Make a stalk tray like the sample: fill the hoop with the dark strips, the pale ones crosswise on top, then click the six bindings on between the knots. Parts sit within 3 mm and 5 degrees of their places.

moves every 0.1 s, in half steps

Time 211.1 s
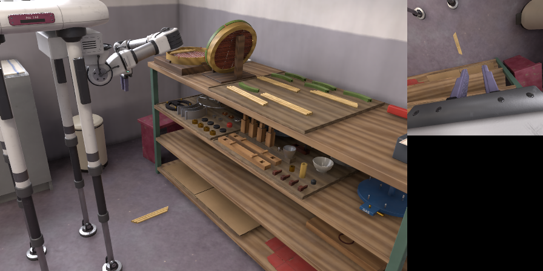C526 R399660704500600500442500582029e469581651

R500546500e500546500
R500546500e500546500
R500544500e500546500
R500544500e500544500
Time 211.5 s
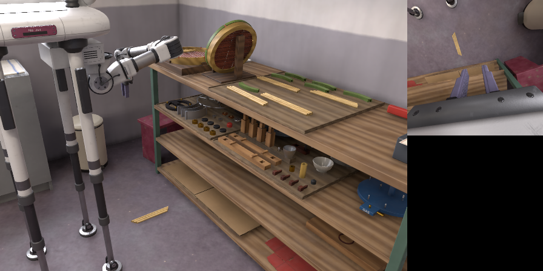C526 R399670704500600500442500582029e469590651

R500546500e500544500
R500544500e500544500
R500542500e500544500
R500544500e500544500
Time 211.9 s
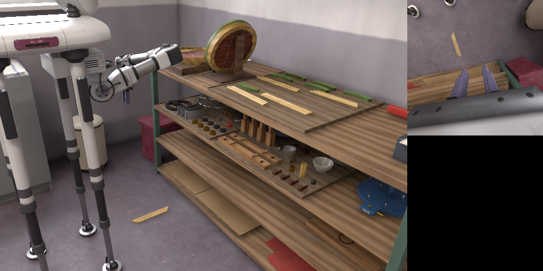C526 R399678704500600500442500582029e469599651

R500544500e500544500
R500542500e500542500
R500538500e500540500
R500540500e500540500
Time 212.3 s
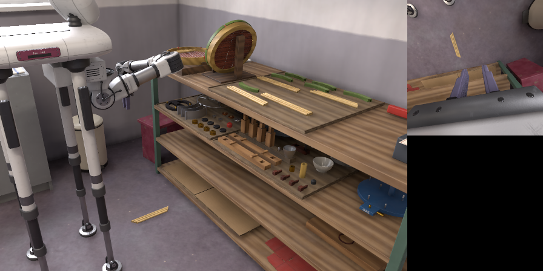C526 R399688704500600500442500582029e469608651

R500538500e499540498
R500530500e498538496
R500518500
R500508500
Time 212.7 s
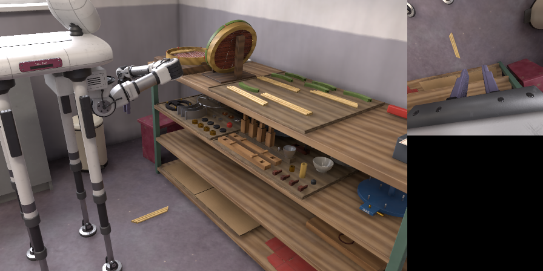C526 R399694704500600500442500582029e469615651

hold
R500504500
hold
hold
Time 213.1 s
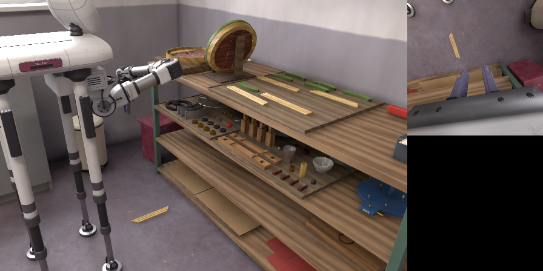C526 R399694704500600500442500582029e469615651

hold
R503522497500500500521
R507546491
R513578484
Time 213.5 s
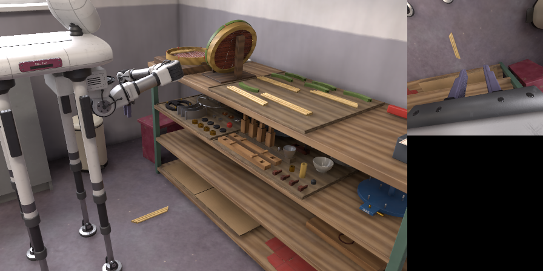C526 R400699703500600500442500582035e469617651

R518598480
R519612477
R521612476
R521612476
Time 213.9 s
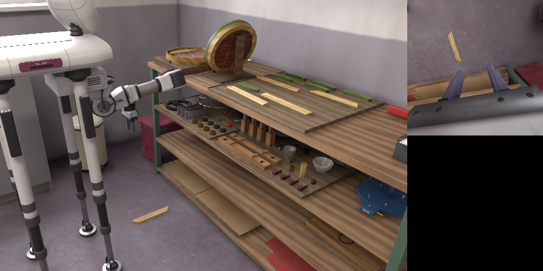C526 R404720699500600499442500582050e472628651

R521612476
R520612475
R522610474502502499500
R524610473
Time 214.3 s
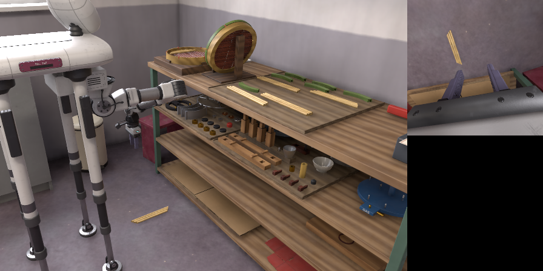C526 R408745693500600500443500582050e474640651

R525610472
R525610470
R526610470
R526608470
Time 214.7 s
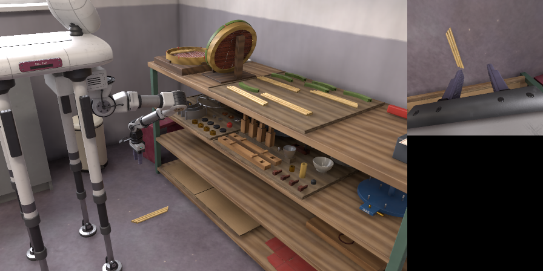C526 R413768687500600500443500582050e474654648

R528608469e498570475
R528608467
R529608464e497580456
R530604464e494584444
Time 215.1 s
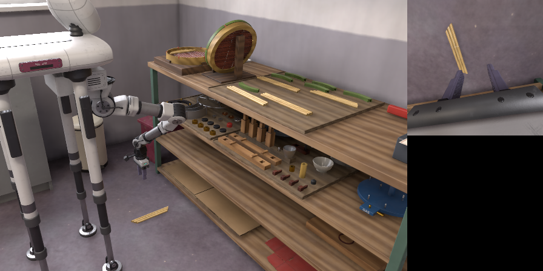C526 R418787681500600500443500582050e473669643

R532604461500502500500e491588430
R535602460e485580433
R536604457e481568449
R538600456e479564448
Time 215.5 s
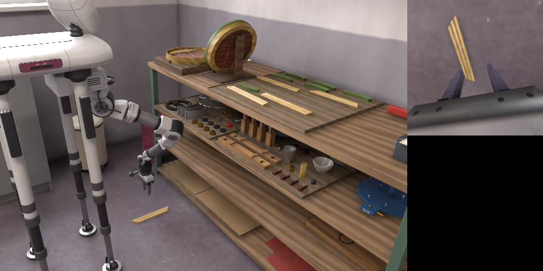C526 R426811672500600500443500582050e471685630

R537598454e471570430
R536590455e465572421
R530580464e463562437
R519562479e469544467
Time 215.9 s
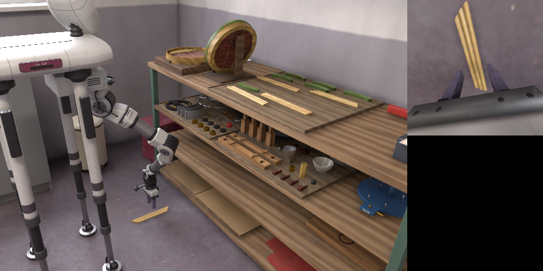C526 R432829663500600500443500582050e464699617

R508542492
R502522499
hold
hold
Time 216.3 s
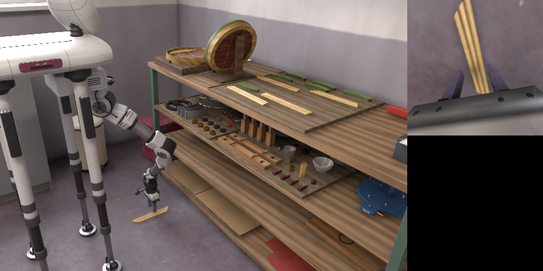C526 R433833663500600500443500582050e461702616

hold
R492516497
R487534495e474526495
R487546495
R497546499502500499500
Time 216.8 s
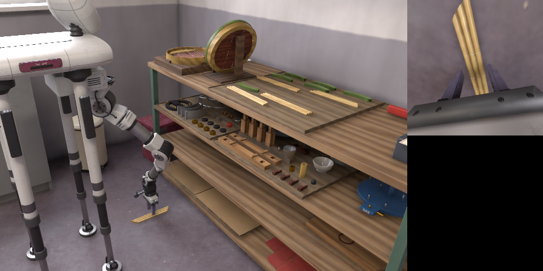C526 R431839662500600500443500582050e457707616

R500538500
R500526500
R500512500
hold
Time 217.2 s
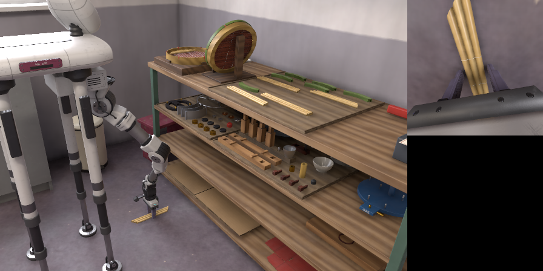C526 R431845662500600500443500582050e453710618

hold
R500500500500500500479
hold
hold
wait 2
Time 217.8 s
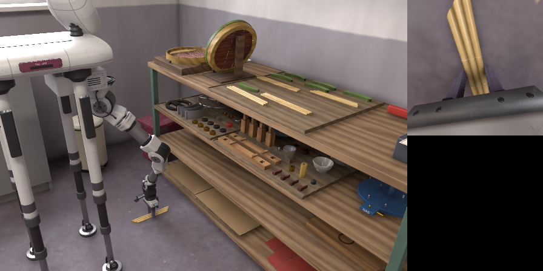C526 R431845662500600500443500582039e453710618

hold
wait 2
R500480500
R497454503
R486426519
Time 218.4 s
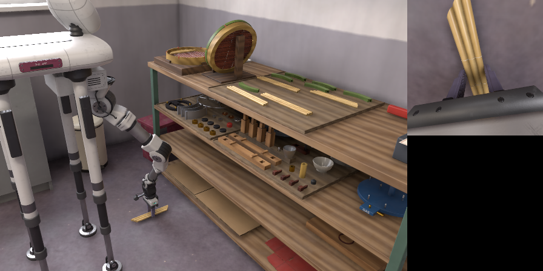C526 R431840662500600500443500582038e456708617

R470410538e535464496
R462398550e532464504
R462392550e530464509
R463388548e530462516
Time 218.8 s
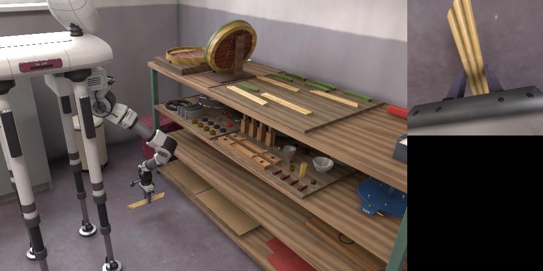C526 R424821671501600501443500582038e463700617

R464388545e528462516
R466386544e525462520
R469384541e522462521
R470384538e520462522
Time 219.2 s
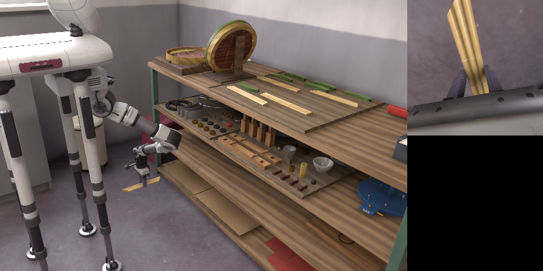C526 R418797680500600501443500582038e468692621

R472384537e519464525
R472382537e516464528
R473380535e515464531
R475380534e513462531
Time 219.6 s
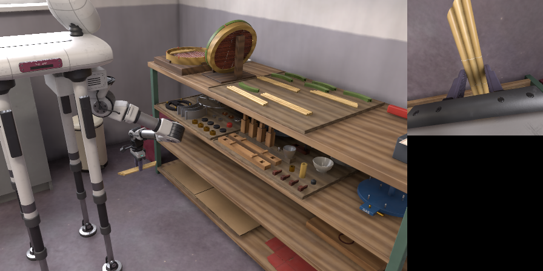C526 R413777686501600501443500582038e472685626

R476382531498498501500e510464535
R476380531e509462537
R477380529e506462541
R477378529e504460542
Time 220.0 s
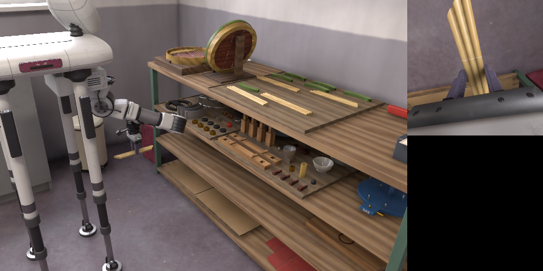C526 R409752692500600501443500582038e474677633

R479378528e503458544
R479378528e500456548
R478378526e498454548
R480376525e495448550
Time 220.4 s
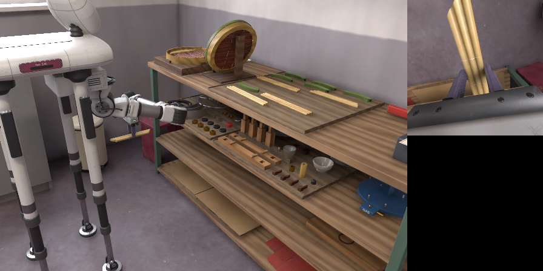C526 R404725698500600501443500582038e474668642

R480380525e493440551
R483390522e497414545
R484404519e494416539
R489428515e494444526
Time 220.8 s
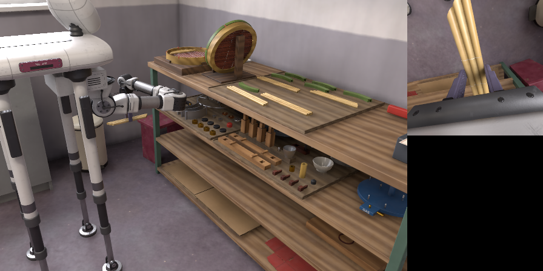C526 R401704702500600500443500582038e473653651

R491454510e495474515
R498478505
hold
hold
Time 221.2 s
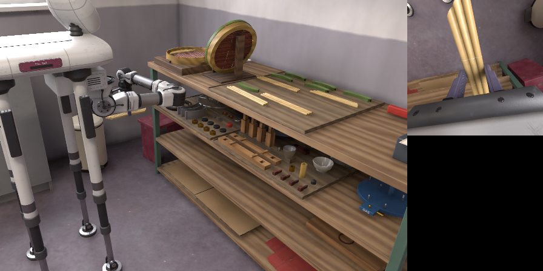C526 R400696704500600500443500582038e472649653

hold
R498498501
R498492501
R500486500e500484500
R502478499e501476497
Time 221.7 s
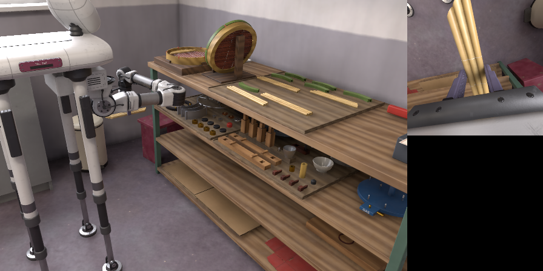C526 R400695704500600500443500582038e472648653

R500470500e500466500
R500464500e500464500
R500456500e500458500
R500448500e500450500
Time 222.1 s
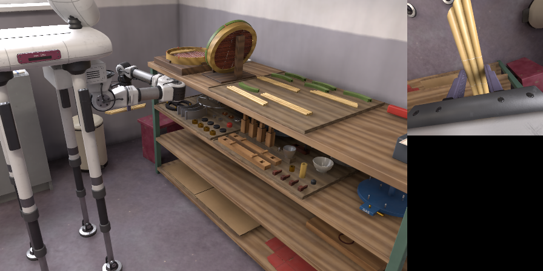C526 R400687704500600500443500582038e472641653

R500442500e498444501
R500442500e498446501
R500448500e500450500
R500452500e500452500
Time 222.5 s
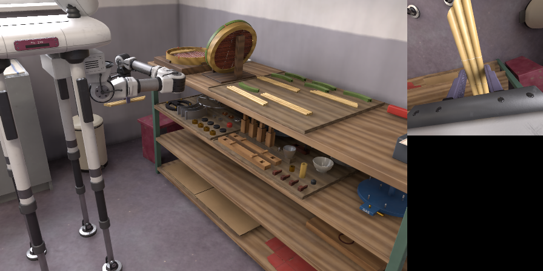C526 R400676704500600500443500582038e472630653

R500452500e500452500
R500452500e500452500
R500454500e500452500
R500454500e500452500
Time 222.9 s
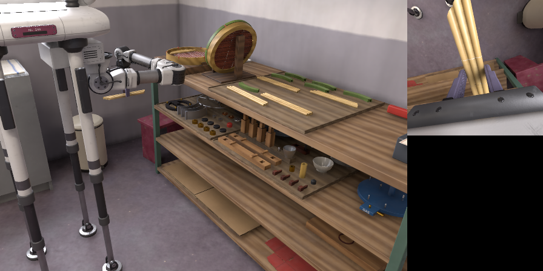C526 R400666704500600500443500582038e472620653

R500454500e500454500
R500454500e500454500
R500456500e500456500
R500456500e500458500
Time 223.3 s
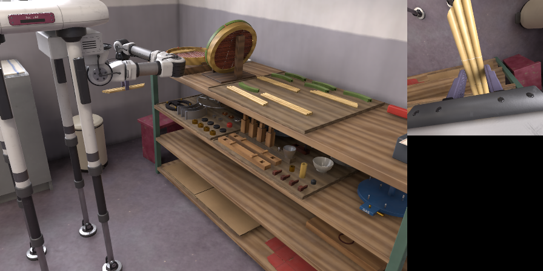C526 R400657704500600500443500582038e472611653

R500458500e500458500
R500458500e500458500
R500458500e500458500
R500458500e500458500
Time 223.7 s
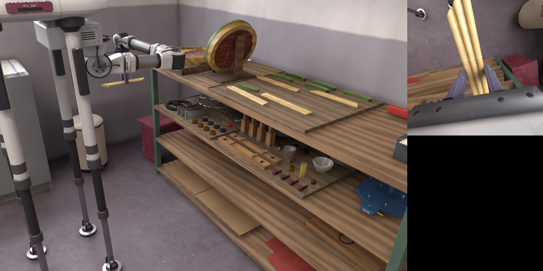C526 R400648704500600500443500582038e472602653

R500460500e500460500
R500464500e500462500
R500462500e500464500
R500460500e500462500
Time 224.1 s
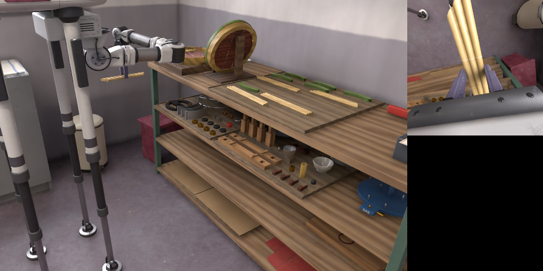C526 R400641704500600500443500582038e472594653

R500460500e500460500
R500462500e500460500
R500464500e500462500
R500464500e500464500
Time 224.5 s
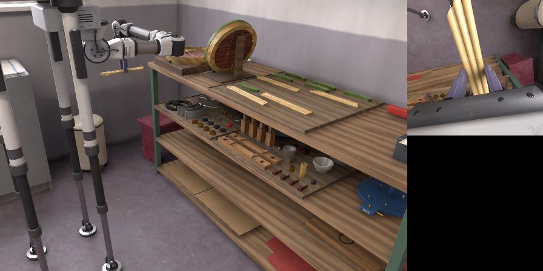C526 R400634704500600500443500582038e472587653

R500464500e500464500
R500464500e500464500
R500464500e500464500
R500466500e500466500
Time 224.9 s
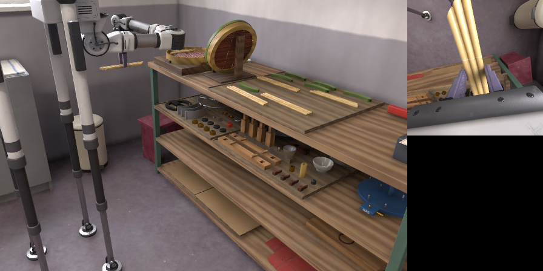C526 R400625704500600500443500582038e472579653

R500466500e500466500
R500466500e500466500
R500464500e500466500
R500466500e500466500
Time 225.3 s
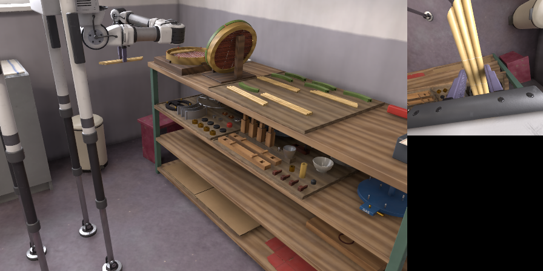C526 R400618704500600500443500582038e472572653

R500468500e500468500
R500470500e500470500
R500470500e497470499
R500476500e499470498
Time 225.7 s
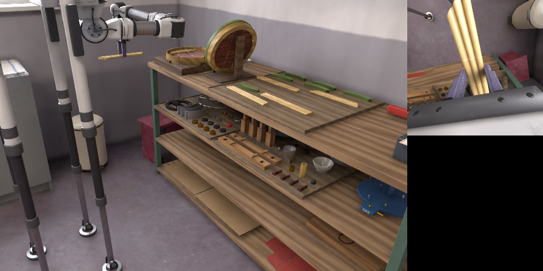C526 R400612704500600500443500582038e472566653

R500482500e501478497
Re498490501
hold
R500498500
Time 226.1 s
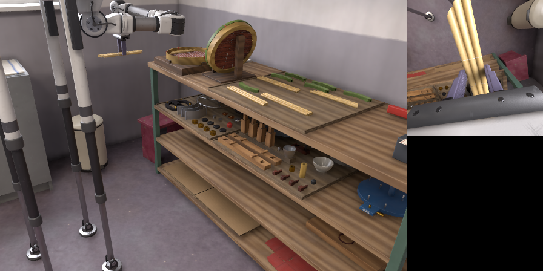C526 R400610704500600500443500582038e472563653

hold
hold
hold
B502500500
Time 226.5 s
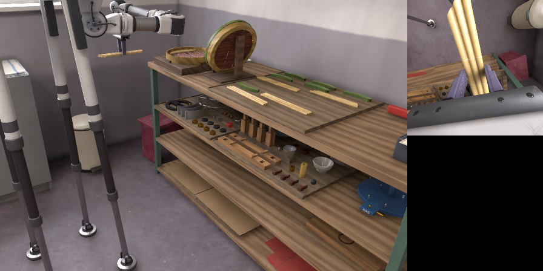C526 R400610704500600500443500582038e472563653

B511498500
B526494500
B541490500
B549489500
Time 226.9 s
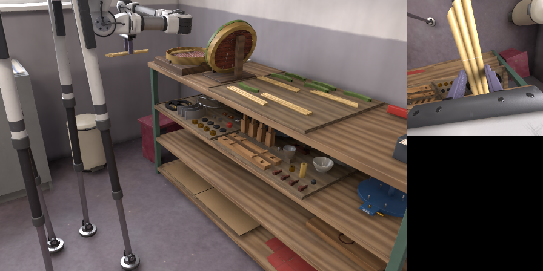C526 R411610709500600500443500582038e481563656

B548489500
B538491500
B522495500
hold
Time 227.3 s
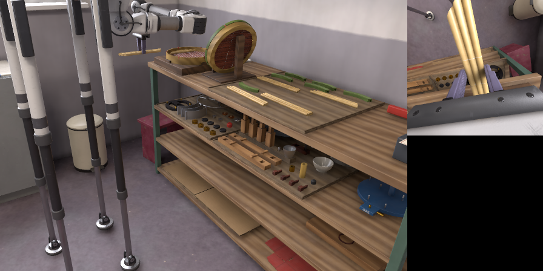C526 R424610714500600500443500582038e496563662

hold
hold
hold
hold
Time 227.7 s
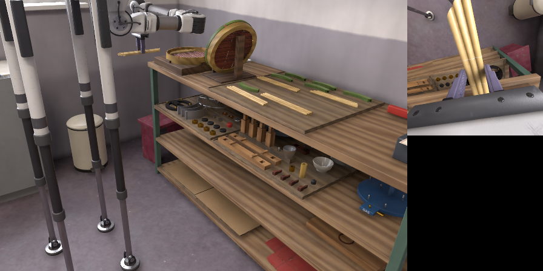C526 R423610714500600500443500582038e495563662

hold
hold
R517492510
R540488524
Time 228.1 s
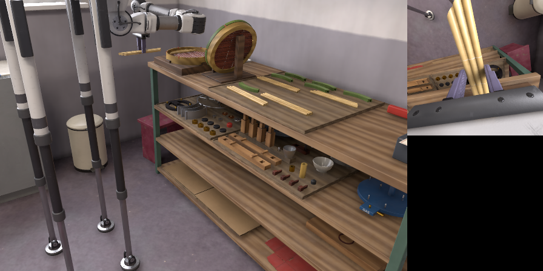C526 R425609715500600500443500582038e496563662

R572490544
R596496560
R613500570
R618502572e509498481
